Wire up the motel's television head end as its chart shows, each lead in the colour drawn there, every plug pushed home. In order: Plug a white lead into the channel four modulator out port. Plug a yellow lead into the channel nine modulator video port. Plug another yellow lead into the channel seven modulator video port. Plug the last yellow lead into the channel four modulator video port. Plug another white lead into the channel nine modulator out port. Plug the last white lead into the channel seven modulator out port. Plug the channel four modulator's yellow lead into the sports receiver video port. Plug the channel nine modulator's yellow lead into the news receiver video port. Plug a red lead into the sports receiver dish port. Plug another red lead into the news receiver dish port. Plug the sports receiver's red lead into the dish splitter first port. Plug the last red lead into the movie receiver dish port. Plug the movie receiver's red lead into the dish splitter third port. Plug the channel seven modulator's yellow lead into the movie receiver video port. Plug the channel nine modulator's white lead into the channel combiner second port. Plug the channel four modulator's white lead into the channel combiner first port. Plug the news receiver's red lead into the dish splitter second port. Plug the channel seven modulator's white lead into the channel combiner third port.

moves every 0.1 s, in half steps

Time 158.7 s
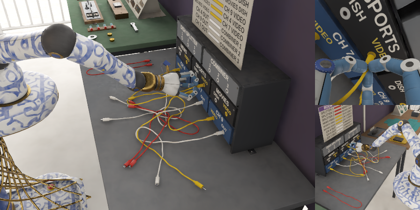C538 R538668502592527528538452421005t500491633i509505633m490506633e431597450

R503500500t500510494i487492490m513493491
R506500501t500508495i489493492m511494493
R510498502t500509494i488493491m511494492
R514498504i487492490m513493491
R517500504t500511493i486492489m514492489
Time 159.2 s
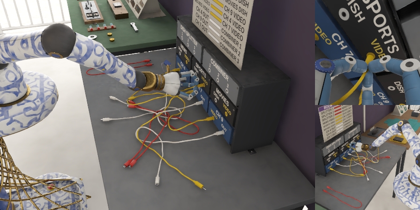C538 R538668502592527528538452421005t500491633i509505633m490506633e431597450

R519500505t500511492i485491488
R522500505
R519500505
R519504505
R517506504
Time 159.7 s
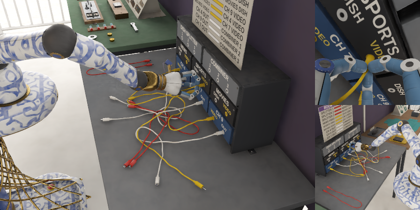C538 R539668502592527528538452421005t500491632i509505632m490505632e432598451

R514504504
R510504502
R510502502
hold
hold
Rt500510494i487493491m513493491
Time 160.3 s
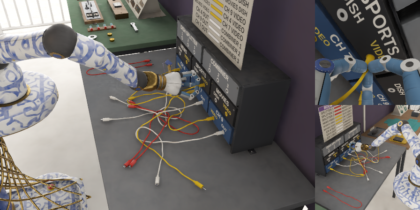C538 R539668502592527528538452421005t500491632i509505632m490505632e432597451

Rt500502497i495497495m506497495
Rt500494499i504502499m497502499
Rt500491500i507504500m494504500
Rt500491502i508505502m493505502
hold
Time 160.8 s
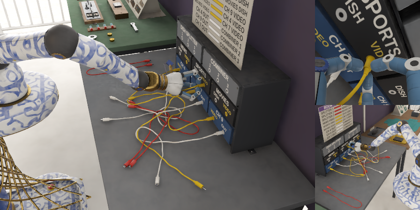C538 R541668503592527528538452421017t500483632i514508632m486508632e433598452

Rt500499501i502502501m498501501
hold
R493496498t500497500i503502500m498501500
R482490494
R470480489
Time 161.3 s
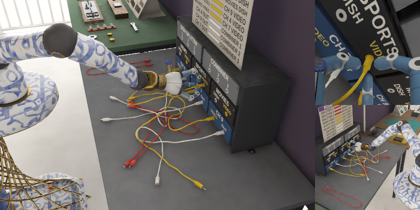C538 R539667502592527528538452421026t500479633i518511633m482510633e432596451

R460468486
R454456492504504507500
R446450498514512523500
R442462512522518536500
R439482527527522545500
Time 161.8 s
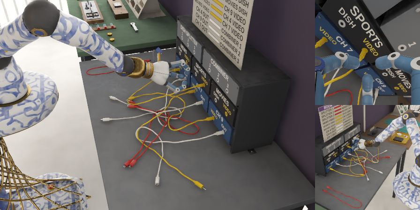C538 R525657501589538524538465414028t500478633i519511633m481511633e422578452

R443498537527526545500
R448508541526528541500
R454516538521532535500
R457520536515536527500
R459520535510540518500
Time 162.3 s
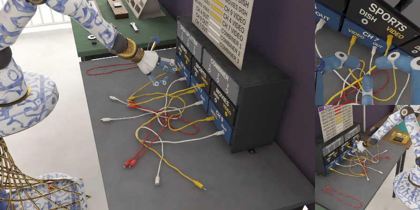C538 R511661511578562512519496402028t500478633i519511633m481511633e417564471

R460520533506546513500e501488580
R462522529503550510500
R465524527501554510500
R468522524501558510500
R470522523501562510500
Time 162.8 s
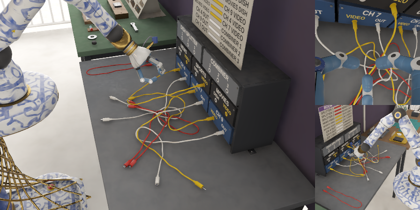C538 R501666517570569481473501404028t500478633i519511633m481511633e419564490

R471522522502564512500
R471522522505566512500
R471522522506568513500e538554539
R473524520507570515500
R473526520508572516500
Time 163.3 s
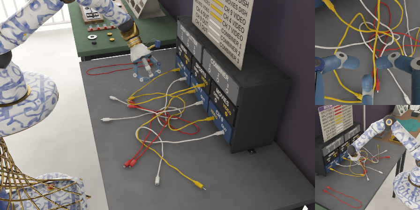C538 R493673521539578451422499438028t500478633i519511633m481511633e428577501

R471526522510574518500
R471528519510576518500
R471530519511578519500
R471532519511576519500
R473534517508570519500
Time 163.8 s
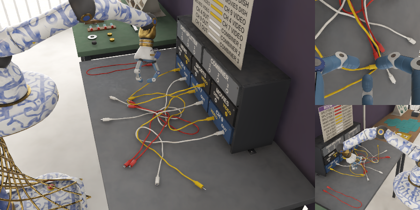C538 R483680527486586450401486504028t500478633i519511633m481511633e437596508

R475536513507560518500
R478534511506550516500
R481532508505536512500
R484532508502518506500
R487524506500506503500
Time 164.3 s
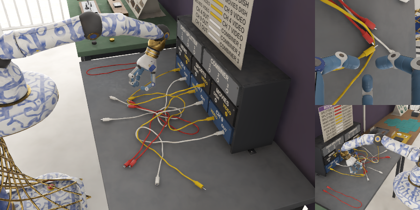C538 R477689531458584466413473541028t500478633i519511633m481511633e441610508

R494510502500502500500
hold
hold
R500500500
R499500498500502500500t500495500i504502500m495503500
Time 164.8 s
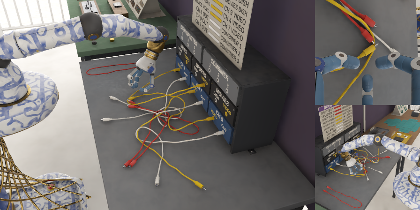C538 R476691531458584466413473541028t500478633i519511633m481511633e441611508

R496498495500508500500t500494500i505503500m494503500
R494496492502516499500m495503500
R492496491500522497500
R493498488497526497500
R491500489497532497500
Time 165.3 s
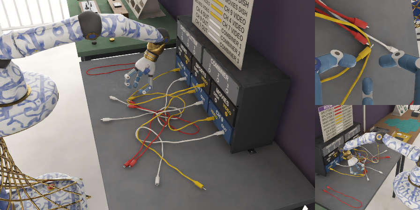C538 R474690529454585474422476557040t500472633i524514633m476514633e441608503

R491502489496534495500e504492458
R491504489498534494500e507496452
R493506488497532497500e503498453
R492506491497528497500e505500465
R492508491499520498500
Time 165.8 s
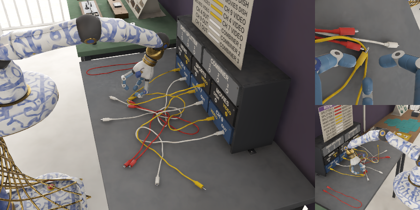C538 R472692526452586485441480578040t500472633i524514633m476514633e443606492

R494508490499512498500
R495510491500506500500
R497516497
R499518498
R500516500
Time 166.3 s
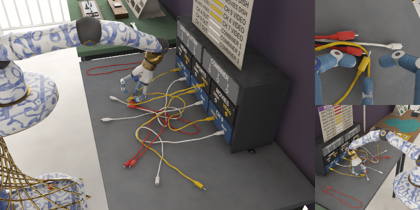C538 R471696525451586487444480580040t500472633i524514633m476514633e443607490

R500514500
R500512500
R500512500
R500514500
R498510501500492500500t500501500i499499500m501499500
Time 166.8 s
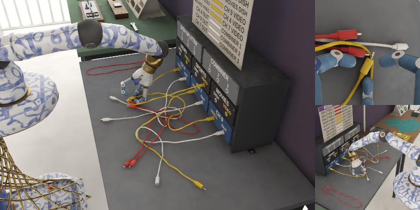C538 R471699525451586487443480580040t500472633i524514633m476514633e443609491

R497504500498478501500
R496504498498466504500t500502499i499499499
R494504499497462505500t500505498i496497498m504498498
R493506501501462507500t500502500i498499500m502500500
R493508501506462510500t500504500i496498500m505500500
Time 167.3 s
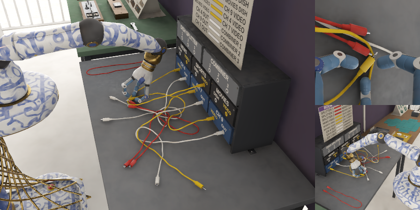C538 R471699525454585474423477560035t500476632i521512632m475510632e443611496

R492510499508470509500t500502501i498499501
R490508498502482506500
R492506496498492504500t500500499i498499499m503504500
R492506496t500504497i493496496m508501498
Rt500508496i488493493m513498495
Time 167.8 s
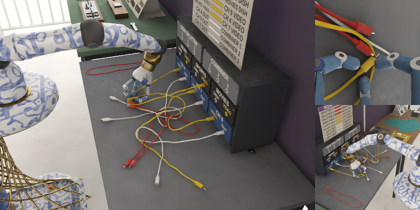C538 R471699525454585473419472551026t500479631i516509630m477508630e443612496

Rt500509495i488493492m515497493
R493506495498496501500t500506498i492495496m512498496
R496506495499496498500t500494504i509505506m496506506
R499504498500496497500t500491505m492507507
R499502498502498496500t500491505m489508509
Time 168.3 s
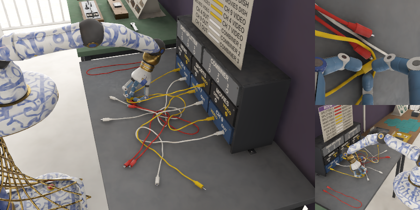C538 R470700525456585472417473549021t500481631i516509632m485509630e443611496

R499504498t500493503i505503502m490507506
R500504497500498500500t500494503m491505505
R500506500500498500500
Rt500505501i496498500m502497501
Rm504496500
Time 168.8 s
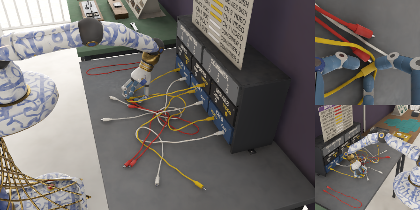C538 R471700524457586472417474549026t500480633i517510633m482513634e443610495

Ri496498500
Rt500504500i496498500m504495499
Rt500504500i496498500m504495499
Rt500504500i496498500m504496499
Rt500504500i500501500m500499500
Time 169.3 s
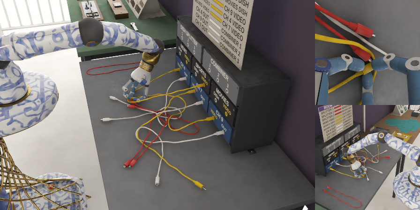C538 R471700524457586472416474549015t500486633i514507633m487508633e443610495

R499506498t500500499i498499499m502499499
Rt500503498i494497497m506497497
Rm506496497
hold
R499506498
hold
R499508498
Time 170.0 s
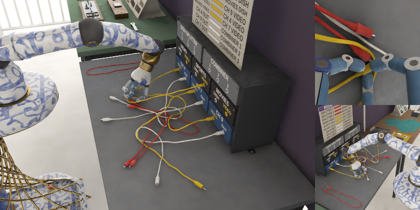C538 R471700524457586472417474549012t500487632i512505630m487508633e443610495

hold
hold
R499500498498500501500
R500486500497500505500
R500470500494494505500
R503456500496482501500t500504498i497499499m506496496
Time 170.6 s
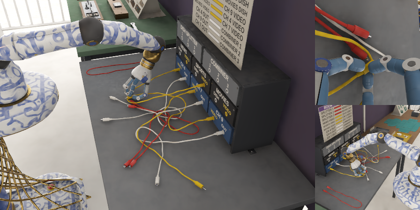C538 R471696524456584468416473546010t500487632i509505630m488508633e443610496

R503462500496480498500t500504497i497499499m507495495
R501482502t500505497i496498499
hold
hold
hold
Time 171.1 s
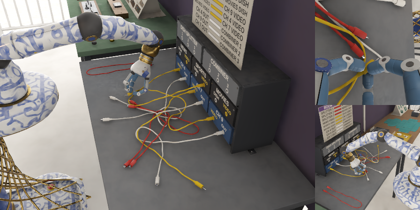C538 R471692524459584464412474541008t500487633i507504629m488508633e442606498

R503480500496476498500
R506458501492452494500
R505450503491438492500m508494494
R507450502489434491500i499499499
R507452505489432491500i499500500
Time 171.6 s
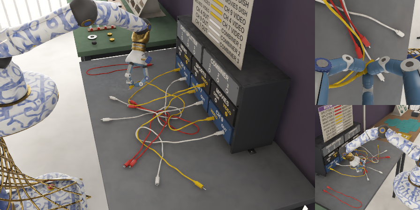C538 R473681524488582444402482496008t500487633i507504629m488508633e438595502

R507456505491434489500
R508458504490434488500
R508458504488436489500t500505496e471444496
R508460506487440487500e472452495
R508464506486444486500
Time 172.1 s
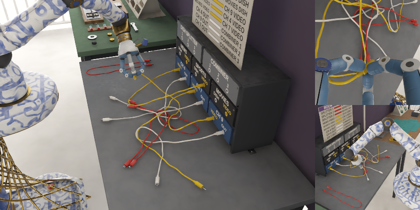C538 R477670525532574441419489442008t500487633i507504629m488508633e430579502

R508464506484446484500
R509464508483448483500
R512466511485450482500
R515468511485452482500i499499500
R519474513486456480500
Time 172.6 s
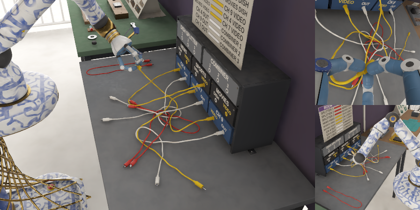C538 R481660528569557455453488413008t500487632i507504629m488508633e421568502

R524480516487458482500m507494494e489486493
R528490518489458483500e498496491
R530498517490458482500t500506496i498499500m509493493e502500490
R530504517491458486500t500507495i497499499m510492492
R533508517491458489500
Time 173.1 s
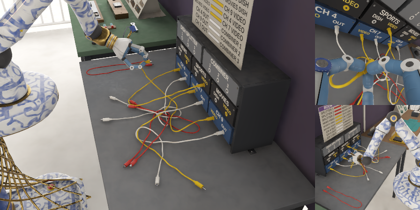C538 R489658534589542482488483402008t500487632i507504629m488508633e420567500

R537510516491458492500
R538512515491458495500
R541514515490458501500
R544514515490458503500
R548514517485458507500
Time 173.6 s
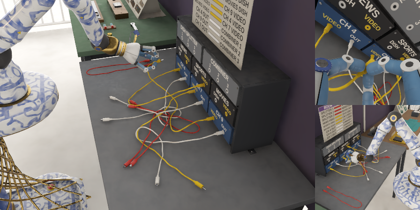C538 R500662540591541512525473407007t500487632i506504628m488508633e423569494

R552514519483458511500
R554514520480460514500
R555516519479466515500
R558518519479482515500i499499501m510491491
R559518518480496514500
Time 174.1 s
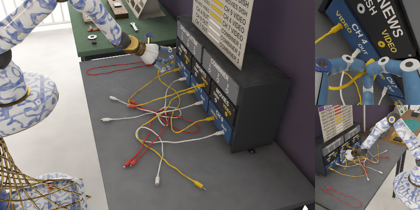C538 R515667546579556526552461424007t500487632i506503628m488508633e425571493

R549514519488500507500
R536508515495500504500
R519504505
R507500502500502500500i501500502m508492492
Rt500505496i502501503m507492493
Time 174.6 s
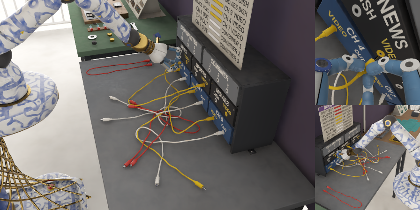C538 R521669548577559523553460425007t500487633i506503628m488508633e427575501

hold
Rt500506496i503501503
R504498502
R508496504
R510496502
